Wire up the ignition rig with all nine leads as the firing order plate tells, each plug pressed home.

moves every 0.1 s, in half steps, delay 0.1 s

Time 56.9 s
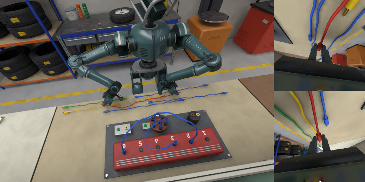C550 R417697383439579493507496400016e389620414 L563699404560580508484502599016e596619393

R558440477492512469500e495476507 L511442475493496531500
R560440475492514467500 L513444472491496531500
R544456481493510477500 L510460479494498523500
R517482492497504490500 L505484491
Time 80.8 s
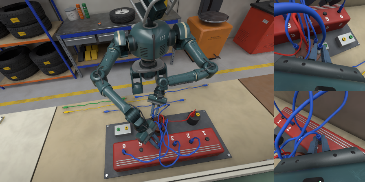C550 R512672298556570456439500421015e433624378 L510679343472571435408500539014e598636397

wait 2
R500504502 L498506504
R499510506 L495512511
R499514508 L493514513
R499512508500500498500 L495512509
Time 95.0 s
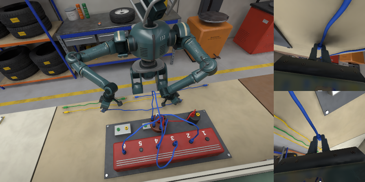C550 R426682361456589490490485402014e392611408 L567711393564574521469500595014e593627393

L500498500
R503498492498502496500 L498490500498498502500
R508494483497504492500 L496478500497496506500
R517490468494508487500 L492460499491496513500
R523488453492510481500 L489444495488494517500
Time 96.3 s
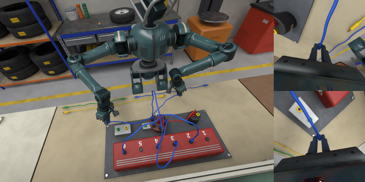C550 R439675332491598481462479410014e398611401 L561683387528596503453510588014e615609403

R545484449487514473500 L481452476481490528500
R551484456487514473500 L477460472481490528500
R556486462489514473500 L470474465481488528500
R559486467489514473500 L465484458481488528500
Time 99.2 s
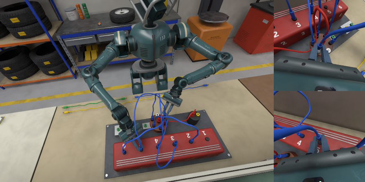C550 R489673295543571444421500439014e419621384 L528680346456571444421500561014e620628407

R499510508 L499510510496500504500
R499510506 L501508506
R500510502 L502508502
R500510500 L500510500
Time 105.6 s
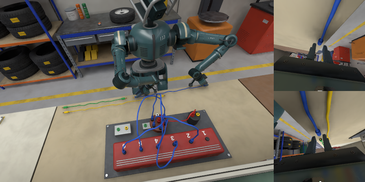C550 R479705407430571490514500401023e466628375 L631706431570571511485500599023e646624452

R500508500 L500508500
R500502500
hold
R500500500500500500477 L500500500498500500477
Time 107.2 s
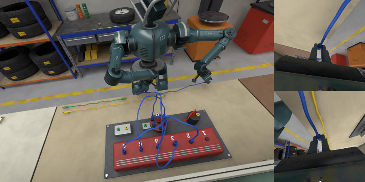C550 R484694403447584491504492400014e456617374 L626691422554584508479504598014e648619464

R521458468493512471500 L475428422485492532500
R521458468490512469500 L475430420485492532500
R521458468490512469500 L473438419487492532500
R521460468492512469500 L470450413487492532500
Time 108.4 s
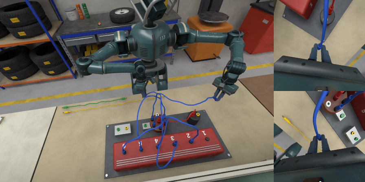C550 R498670378512597479465484408014e418605385 L606666359485597482454509588014e643611440

R518478446492512469500 L466496393485492532500
R520478445490514469500 L464496393485492532500
R522484447490514469500 L464496393487492532500
R526496449490512469500 L464498395487492532500
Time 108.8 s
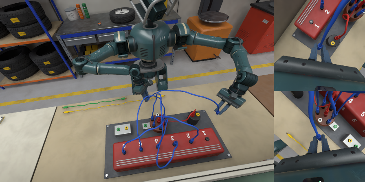C550 R502665366531590471453488413014e411608389 L598665335463588471447506585014e637615426

R535514452490512469500 L461510402487492528500
R543532453492512469500 L456524412489492525500
R548546458493510471500 L452540431490494521500
R546550465493510475500 L452550449494494515500
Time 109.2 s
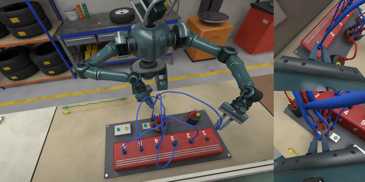C550 R510670355548579462443496418014e410615389 L589667314447575461441501581014e625621411

R536540476494508483500e521538490 L462542468495496509500
R523524485497504488500 L476528483496498504500
R511512495497502494500 L489514493
hold
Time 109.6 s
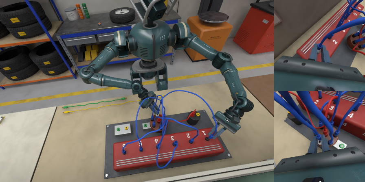C550 R517677350556571457439500421014e414624387 L582675307444571457439500580014e618627406

hold
hold
hold
R500504504 L502506504
R499508510500500498500 L505512508500500502500
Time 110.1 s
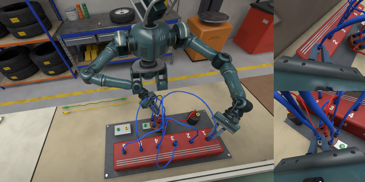C550 R517677350556571456439500421014e414625387 L582675307444571457439500580014e617628405

R499510512 L505514509
R499510508 L503512508502502500500
R501510506 L502508504
R500508504 L500508502
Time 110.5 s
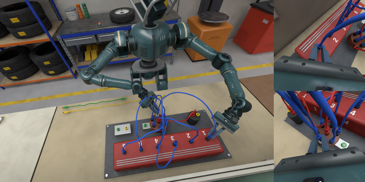C550 R517679352556570456438500421014e414627388 L583677309443571458440500580014e618629407

R500510502 L500512502
R500514500 L500514500
R500522500 L500520500
R500528500 L500528500
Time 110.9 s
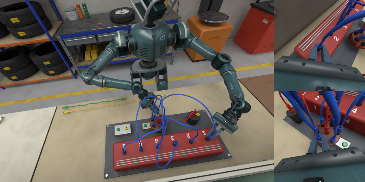C550 R517681352556570456438500421014e414629388 L583680309443571458440499580014e618630407

R500534502502500502500 L500538502502500498500
R498540504504500504500 L502542502506500495500
R498542504507500505500 L502544502
R498544504 L502542502508500495500
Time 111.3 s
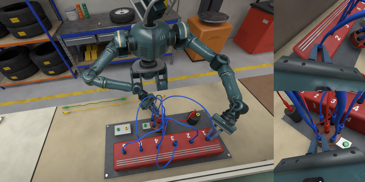C550 R517685352556569455438499421014e414632389 L583683309444571457440500580014e616632406

R498538504 L502544504
hold
hold
R500520502507500505500e505492493 L502524502506502495500
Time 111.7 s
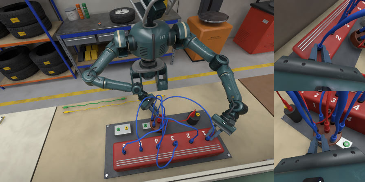C550 R517686352557569454438499421014e414633389 L583683309443570457439500580014e616632406

R500504502504500502510 L500506502504502500510
R500500502504500502509 L500502502502500500509
R502496500
hold
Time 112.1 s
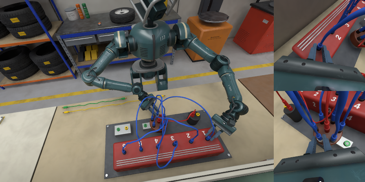C550 R517686352557569456438500421023e414632389 L583684309443570458440499580023e617633407

R498498500 L502498500
R494494503 L506494503
R487488510 L513488509
R472476521500498502500 L526476519502500498500
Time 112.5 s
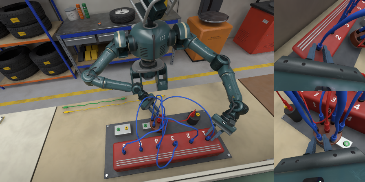C550 R517685352556570456438500421023e414631389 L583683310443571458440499580023e618632407

R459466531501498506500 L538466530502502496500
R446464540503496512500 L549462543503504492500
R437468545506492519500 L552466553506504485500
R428482542507490525500 L542482566510506479500
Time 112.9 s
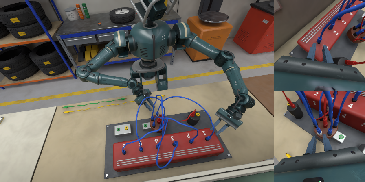C550 R508679359554573458440498420023e406625394 L591676316445573459441500581023e625628413

R425498534510488531500e469458530 L525498578511508473500e543464545
R425512529510486535500e476464523 L506514586513508468500e537464544
R424518525510486535500 L492526591513508468500
R424520525510486535500 L485532596513510468500
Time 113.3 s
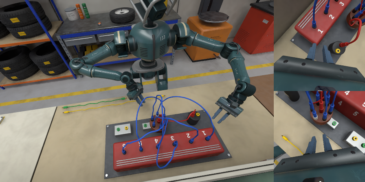C550 R492677367539586466449490415023e398616401 L597675332459586468445505584023e635620423

R426518524510486535500 L485532596514510466500
R426520524510486535500 L485530596514510466500
R426520522510486535500 L480530593514510466500
R424518525510488535500 L472528588515510468500
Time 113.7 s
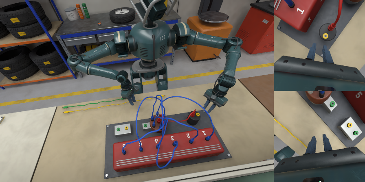C550 R475681372519595476462485409023e394614405 L593682354480596479454510588023e639617430

R426518524510488535500e491492511 L459526581515510468500
R426518522510486535500e493490509 L444522573514510466500
R426518522510486535500 L433520564512508466500e458490430
R426518524510488535500 L426518561512508466500e438496416
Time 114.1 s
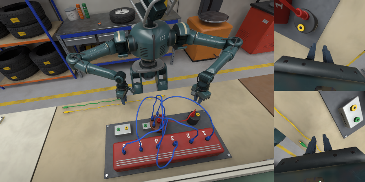C550 R461685377498599483474483405023e392613408 L586687370501599489462510592023e637616426

R426518524508488535500 L422516559514510466500e421504408
R428518524510486533500 L420518559515510468500
R426518524510486533500 L420518559515508468500
R426518524510486535500 L422518559515508468500
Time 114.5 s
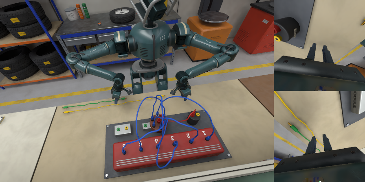C550 R442689383471595490490486402023e391613410 L567691385529596499473510596023e620616406

R428518524510486535500 L420516557513510468500e366514432
R428518522508486535500 L418516557513510468500e341490441
R428516522508486533500 L420516557512508466500e339492460
R434516521510488531500e495520513 L426514555513508468500e345496479
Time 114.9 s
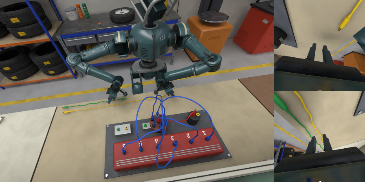C550 R426693388447585491504492400023e390616412 L549695398552585505481505598023e590618391

R442514521507490527500e491520513 L435514548511508475500e369512498
R457510515504492522500e495514511 L451512534508506483500e414520504
R475504507504494514500e500504502 L470506521505504489500e450518506
L487502511504502496500
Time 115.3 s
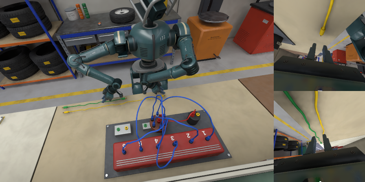C550 R413696392432573491512499401023e388619415 L535697408568573508487501599023e562620389

R498500500
hold
hold
hold
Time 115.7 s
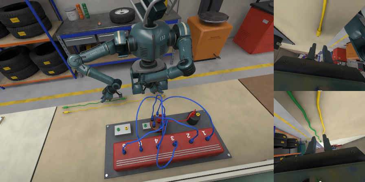C550 R412696393430571491514501401023e389619415 L534698409570571509488499599023e559622389

B500498500
B499495500
B499490500
B499486500
B499483500
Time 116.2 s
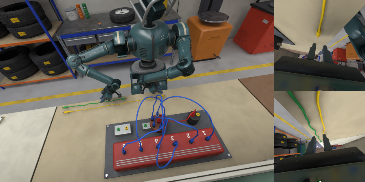C550 R410696393430571491513501401023e386619415 L532698409570571509488499599023e557622389

B498480499
B498477499
B498474500
B497471500
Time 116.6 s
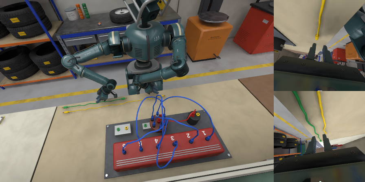C550 R401696393430571491513501401023e377619415 L523698409570571509488499599023e548622389

B497468500
B497466499
B497465499
B497464500
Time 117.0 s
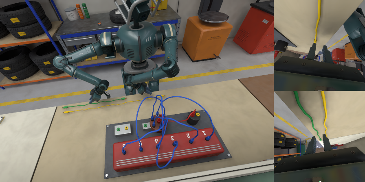C550 R389696392430571491513500401023e363619414 L511698409570571509488499599023e534622388

B496463500
B496463499
B497462499
B497462500
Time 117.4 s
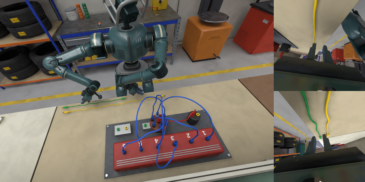C550 R370696392430571491513501401023e347619414 L492698408570571509488499599023e518622388

B497463500
B497465499
B497467499
B497469500
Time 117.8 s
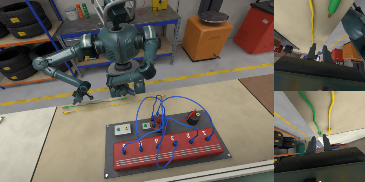C550 R354696391430571491513501401023e330619414 L476698407570571508489499599023e501622387

B497470500
B497473500
B498476500
B498479499
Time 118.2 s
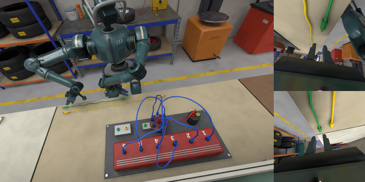C550 R340697391430571491513501401023e317619413 L462698407570571508489499599023e488622387

B498482499
B499486500
B499490500
B499494500
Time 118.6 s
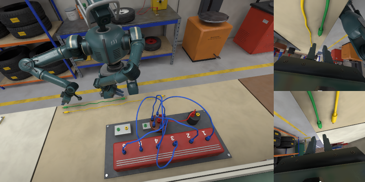C550 R333697391430571491513501401023e309619413 L454698407570571508489499599023e480622386

B500497500
hold
hold
hold
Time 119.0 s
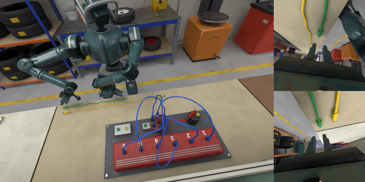C550 R330696391430571491513500401023e307619413 L452698407570571508489499599023e478622386

hold
hold
R502516496 L502516498
R503534492 L503536494500498500500
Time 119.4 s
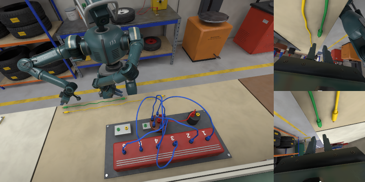C550 R330696391430571491513501401023e307619413 L452698407570571508489499599023e478622386

R505550491500502500500 L505552493500496498500
R505556491 L505558493
R502542496 L502542496
R500522500 L500522498
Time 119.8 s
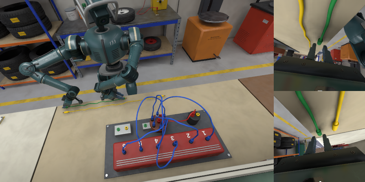C550 R331706389430571492512501401023e311623407 L453708405570570510487500599023e477628387

hold
R502502500
R502500500498500500477 L500500500498500500477
R500500500
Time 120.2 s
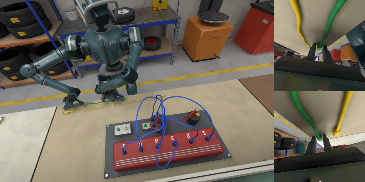C550 R331709389430571492512500401023e312624406 L453711405570571509487500599023e476630388

L500500500500500500500
hold
R500498500
R502492500502500498500 L498490500498498502500
